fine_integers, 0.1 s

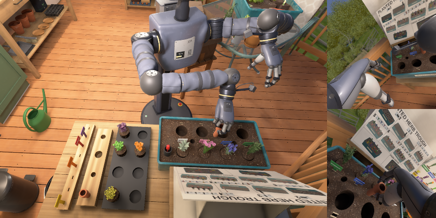R 588 -57 1053, 6 -13 -99, 89 -44 11, 25, tips 15 26 124, 24 66 125, 6 66 125, -10 43 56, -22 42 51. L 485 170 1191, 0 0 -100, -100 0 0, 96, tips 15 12 123, 21 -106 124, 4 -106 125, -13 -107 122, -28 -104 102. Base. Camera 805 -456 1699, -51 26 -82, 41 91 4
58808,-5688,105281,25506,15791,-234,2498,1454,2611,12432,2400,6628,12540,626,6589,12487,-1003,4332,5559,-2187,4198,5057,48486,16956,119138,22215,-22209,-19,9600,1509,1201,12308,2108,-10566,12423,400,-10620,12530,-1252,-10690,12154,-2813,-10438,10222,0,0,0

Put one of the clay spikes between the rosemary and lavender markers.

61766,-1351,105219,25480,15822,-102,1026,1543,3929,12129,2289,5930,12357,612,6047,12311,-996,4290,5562,-2149,4197,5054,48454,16939,119146,22211,-22210,-9,9600,1509,1201,12308,2108,-10566,12423,400,-10619,12530,-1252,-10690,12154,-2813,-10437,10222,2,0,3
